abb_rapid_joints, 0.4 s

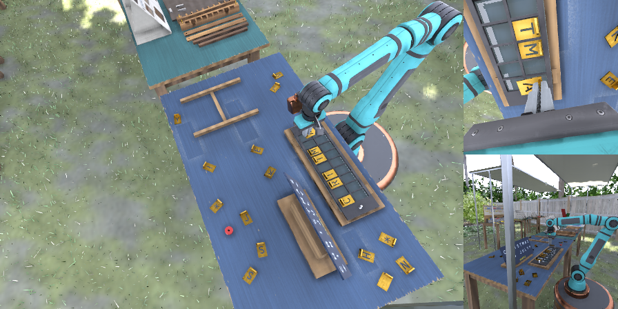R joints 6 -29 126 -1 83 96, 362 -33 936, 0 -1 -100, 98 -19 0, 3. Base. Camera 904 352 1918, -22 -44 -87, -80 60 -10
MoveAbsJ [5.7,-28.8,126.0,-0.8,82.9,95.5], vmax, fine, tool0;
g_MoveTo 3.4;
Set_base [0.0,0.0,0.0];

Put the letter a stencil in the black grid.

MoveAbsJ [2.1,-27.0,128.3,0.0,78.7,103.1], vmax, fine, tool0;
g_MoveTo 0.4;
